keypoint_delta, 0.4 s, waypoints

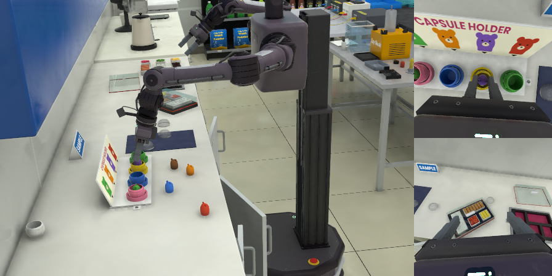R -136 555 2408, -74 66 -14, -28 -11 95, 110. L -282 735 1625, -33 94 -3, -10 0 99, 24. Base. Camera 1664, -2 39 92, 100 6 0

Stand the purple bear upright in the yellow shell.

R500500500 L500511500500499493499499505 B500500500
